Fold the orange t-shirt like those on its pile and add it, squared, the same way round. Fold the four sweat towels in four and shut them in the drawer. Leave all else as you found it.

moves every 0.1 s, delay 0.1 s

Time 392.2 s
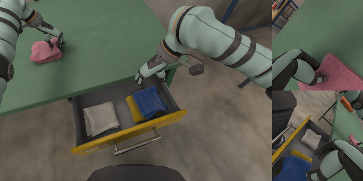C559 R513589310517599502402517489043t513512604i518567605m503567605e593565292 L410602368476596490410474464006t512475605i518457605m508456606e416555296 E500545

hold
R503498499500502500500 L500497496
R509497500500505500500 L500495496
R516497501500507500500 L500492496500500501500
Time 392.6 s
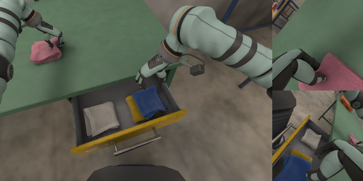C559 R514589310517599501402517493043t513512604i518567605m503567605e595564291 L410602368476596490410474464006t512475605i518457606m507456606e415555296 E500545

R521496501500510500500 L500489495
R525496501500513500500e520499487 L499487495500500502500
R526497500500513500500e521500485 L498486495499500502500
R526498499500513500500e521497484 L498486495499500502500
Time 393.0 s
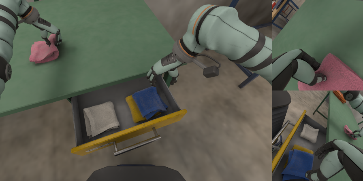C559 R525588311517599498402517510043t513512604i518567605m503567605e604563285 L408597367473596489411471464006t512475605i518457605m507456606e415554296 E500545

R526498499500513499500e521496483 L498486495499500502500
R527499499500513499500 L497486495499500502500
R526499499500514500500 L497486495500500502500
R523498498500513500500 L497488495500500502500
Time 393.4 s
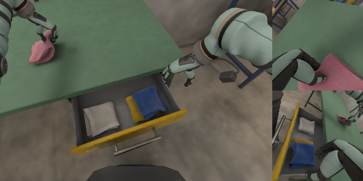C559 R536588311516599495406517531043t513512604i518567605m503567605e614561277 L406592367470595488412468465006t512475605i518457605m507456606e414551296 E500545

R518498498500509500500 L498490495499500502500
R512499498500506500500 L499493495
R505499499 L500496496
L500498497
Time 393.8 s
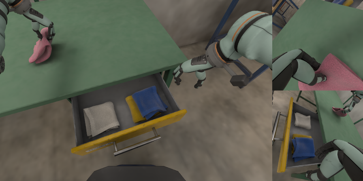C559 R542588311515599493410517540043t513512604i518567605m503567605e618559272 L405589366469594487413466465006t512475605i518457605m507456606e414550297 E500545

hold
R500499499
L501497496
L500492496
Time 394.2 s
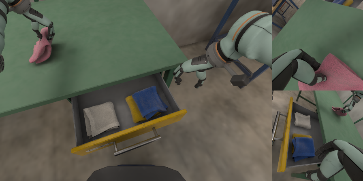C559 R542588311515599493410517540043t513512604i518567605m503567605e619559272 L405589366469594487413466465006t512475605i518457605m507456606e415549297 E500545

L499485495500500501500
L499479493
L499475491
L499473487500500501500
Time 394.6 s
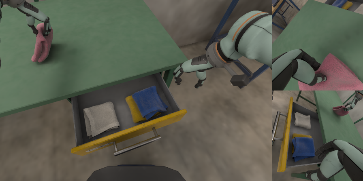C559 R542588311515599493410517540043t513512604i518567605m503567605e618559272 L405581365468594487413465465006t512475605i518457605m507456606e413548296 E500545

L500471483
L501475475499500501500e482514491
L502481466499500501500e467517481
L506488459499500501500e456510472
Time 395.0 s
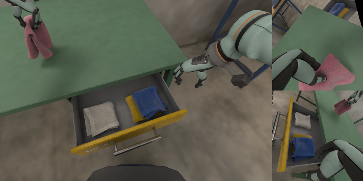C559 R542588311515599493410517540043t513512604i518567605m503567605e618559272 L405570355465593488414463465006t512475605i518457605m507456606e403553290 E500545

L509491456499501501500e455499468
L511495456498501500500e461491468
L513497457e467489469
L513498457498500499500
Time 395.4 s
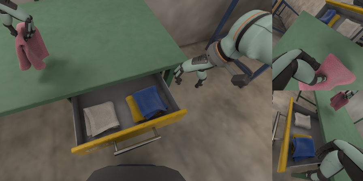C559 R542588311515599493410517540043t513512604i518567605m503567605e619559272 L410568337463592488414461466006t512475605i518457605m507456606e385551276 E500545

L512499458498500500500
L512498459
L512499458498500500500
L512500458e487496478
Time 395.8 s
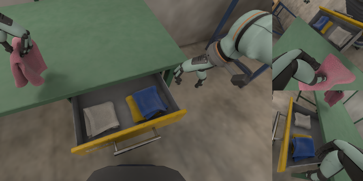C559 R542588311515599493410517540043t513512604i518567605m503567605e619559272 L415568319462592487415460467006t512475605i518457605m507456606e376548263 E500545

L513500458e489497479
L513501458499500500500
L513502459
L513505460499500500500
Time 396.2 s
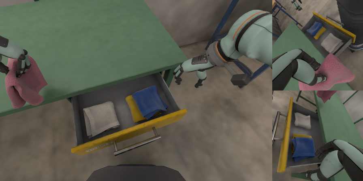C559 R542588311515599493410517540043t513512604i518567605m503567605e619559272 L421569301461591487415459467006t512475605i518457605m507456606e370545252 E500545

L513510461498501500500e493500481
L512517465e495507484
L510523471499501501500e495514487
L506527481i498519490
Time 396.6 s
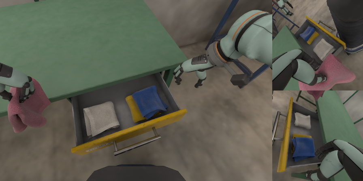C559 R542588311515599493410517540043t513512604i518567605m503567605e618559273 L426577286460590486415457469006t512475605i518457605m507457606e368547244 E500545

L504529491
L502528496499500500500
L501524497499500501500
L501520498e503520500
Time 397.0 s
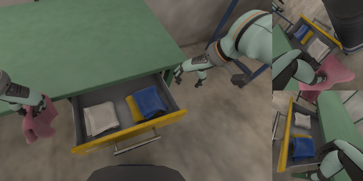C559 R542588311516599493410517540043t513512604i518567605m503567605e619559272 L427590283459590485415456470006t512475605i518457605m507457606e368556242 E500545

L501515499e502519499
L500508499
L500502499
hold
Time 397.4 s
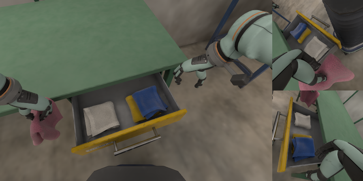C559 R542588311516599493410517540043t513512604i518567605m503567605e619559272 L427594283459590485415456470006t512475605i518457605m507457606e369561242 E500545

hold
hold
L500501499
L500505499500500501500
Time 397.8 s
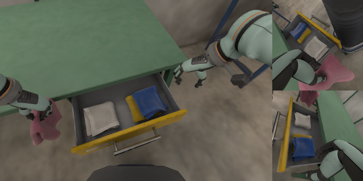C559 R542588311516599493410517540043t513512604i518567605m503567605e618559272 L427595283459590485415456470006t512475605i518457605m507457606e369562242 E500545

L501507499
L501508499500500501500
L502510499500500502500
L503511500499500502500
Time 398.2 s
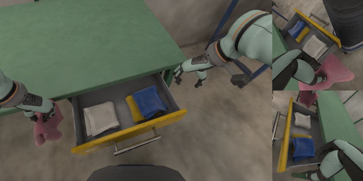C559 R542588311516599493410517540043t513512604i518567605m503567605e618559272 L428599283457589485416454470006t512475605i518457605m507457606e370564242 E500545

L503512501499500502500
L504513501500500502500e506515506
L507514501500500502500e508517508
L509514502499500503500e509515512
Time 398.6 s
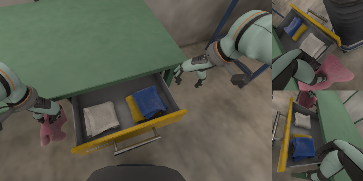C559 R542588311516599493410517540043t513512604i518567605m503567605e619559272 L429606284454587483418451470006t512475605i518457605m507457606e372570245 E500545

L512511503499500503500
L515509504499500503500
L517506505
L517504506500500502500
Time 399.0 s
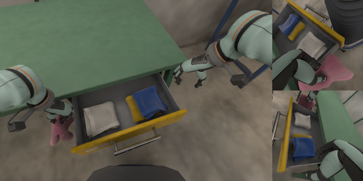C559 R542588311516599493410517540043t513512604i518567605m503567605e618559272 L436611286451585482420447471005t512475605i518458605m507457606e377574253 E500545

L517504506500500502500
L517504506500500502500
L518504505
L518503505499500501500
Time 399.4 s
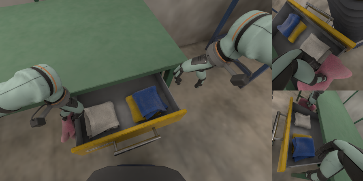C559 R542588311516599493410517540043t513512604i518567605m503567605e618559272 L443613289448583481422445471005t512475605i518458605m507457606e383577262 E500545

L517503505499500501500e517509517
L517503505500500501500
L517504506500500501500
L517504506500500501500
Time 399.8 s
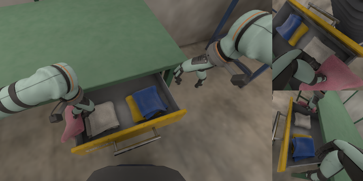C559 R542588311516599493410517540043t513512604i518567605m503567605e618559272 L451615292446582480423443472005t512475605i518458605m507457606e389579269 E500545

L517503505
L517503505
L517504505
L517504505e517510508
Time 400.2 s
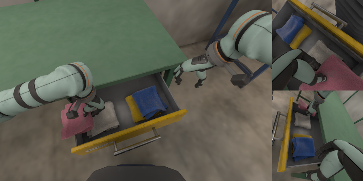C559 R542588311516599493410517540043t513512604i518567605m503567605e618559272 L458618295446582480423442472005t512475605i518458605m507457606e396581275 E500545

L516504505501500499500
L516504505501500498500
L515504505501500498500
L513504505501500498500
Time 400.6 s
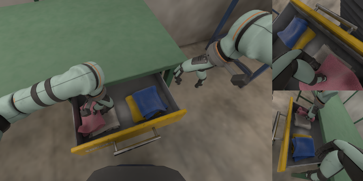C559 R542588311515599493410517540043t513512604i518567605m503567605e618559272 L466620298448583481422444471005t512475605i518458605m507457606e403585277 E500545

L512503504501500497500
L511503503501500497500
L510502503501501498500
L508502502501500498500e509510498
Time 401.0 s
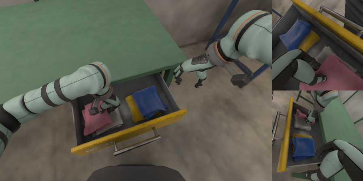C559 R542588311515599493410517540043t513512604i518567605m503567605e618559272 L471622300450585482420447471005t512475605i518458605m507457606e407588278 E500545

L507501502502500498500
L506501501501500498500
hold
hold
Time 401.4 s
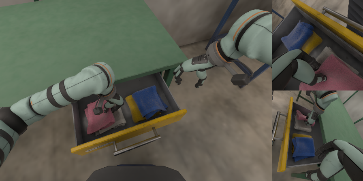C559 R542588311515599493410517540043t513512604i518567605m503567605e618559272 L473623301453586483419450470005t512475605i518457605m507457606e409591277 E500545

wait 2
Lt504466485
Lt503473490i498512494m497507496
Lt501493497i500494500m496493499
Lt501510500i500483501m497481500
Lt501515499i501480500m498481499
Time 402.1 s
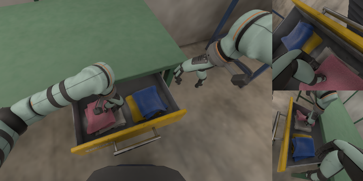C559 R542588311515599493410517540043t513512604i518567605m503567605e618559272 L473623301453586483419450470012t512475605i518451606m504449606e409591277 E500545

Lt501517500i500479499m499484499
Lt500509499i500488499m499490499
Lt500503500i500495500m500495500
Lt500499500
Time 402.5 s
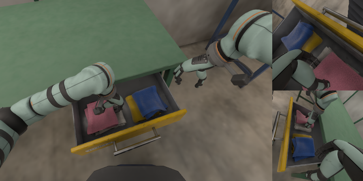C559 R542588311515599493410517540043t513512604i518567605m503567605e618559272 L473623301453586483419450470044t513489604i518432606m503433605e409591277 E500545

Li500501500
Lm500501500
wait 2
L505498501501500499500
L510497502501500498500
L513494502501500497500
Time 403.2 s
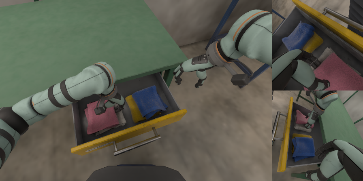C559 R542588311515599493410517540043t513512604i518567605m503567605e618559272 L476623302454587483418451470042t513488605i518433605m503433605e411591278 E500545

L514491503502500496500
L512486504502500494500
L509480503502500493500
L503474499503500493500e498495502
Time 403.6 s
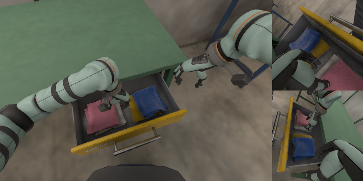C559 R542588311515599493410517540043t513512604i518567605m503567605e618559272 L481617303461591486414459469042t513488605i518433605m503433605e413590280 E500545

L496471497503500494500e492492501
L491471495502500494500e486489501
L488472493501500494500e484489500
L485474492501500496500e482487499
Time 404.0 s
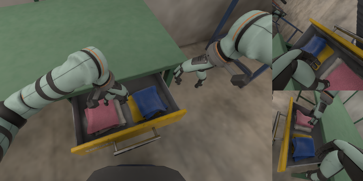C559 R542588311515599493410517540043t513512604i518567605m503567605e618559272 L479605302470595489411468467042t513488605i518433605m503433605e407586280 E500545

L482476491501500498500e480485497
L480479489500499498500e479486494
L478481488e478487492
L476484487500500499500
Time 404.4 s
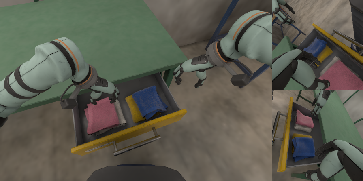C559 R542588311515599493410517540043t513512604i518567605m503567605e618559272 L470596298474596490410472466042t513488605i518433605m503433605e398579277 E500545

L475486487501500499500
L475487487500499499500
L475489487500499499500
L474491486500499499500e478496476
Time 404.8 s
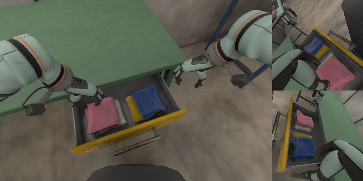C559 R542588311515599493410517540043t513512604i518567605m503567605e618559272 L459591292476597491410474465042t513488605i518433605m503433605e386574269 E500545

L474492486500499499500
L473492486500499499500
L474493487500499499500
L476495487500499499500e485500470
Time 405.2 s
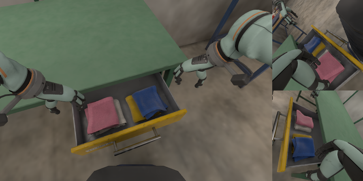C559 R542588311515599493410517540043t513512604i518567605m503567605e619559272 L448588286478597491410477464042t513488605i518433605m503433605e377572255 E500545

L478496488500499499500e485496470
L481497490499499499500e472447463
L485497492499499499500e471392457
L488497494501499500500e489395464
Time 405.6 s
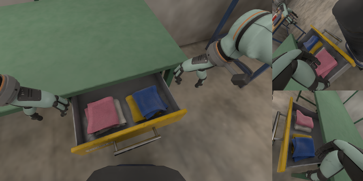C559 R542588311516599493410517540043t513512604i518567605m503567605e619559272 L440587282481598490410478463042t513488605i518433605m503433605e367548238 E500545

L490498495502500500500e499449476
L492499496501500499500e501487486
hold
hold
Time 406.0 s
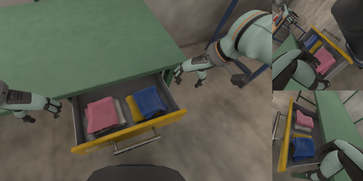C559 R542588311515599493410517540043t513512604i518567605m503567605e618559273 L436587281481598492410479462042t513488605i518433605m503433605e366535231 E500545

hold
hold
hold
hold
L499499498
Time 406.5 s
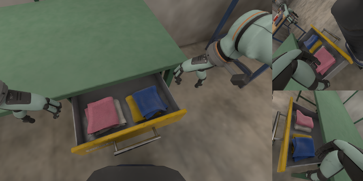C559 R542588311516599493410517540043t513512604i518567605m503567605e618559273 L436587281481598492410479462042t513488605i518433605m503433605e366535231 E500545

L499499497
hold
hold
hold
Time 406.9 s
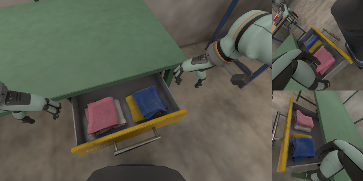C559 R542588311516599493410517540043t513512604i518567605m503567605e619559273 L436587280481598492410479462042t513488605i518433605m503433605e366536231 E500545

B493500500
B479500500
B463500500
B452500500
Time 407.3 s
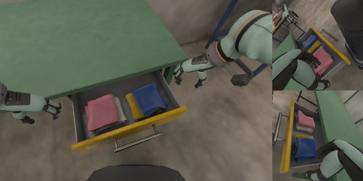C559 R542588310516598492410517540043t513512604i518567605m503567605e619558269 L436587279481598491410479462042t513488605i518433605m503433605e366536227 E500545

L499496492 B447500500
B447500500
B453500500
B464500500
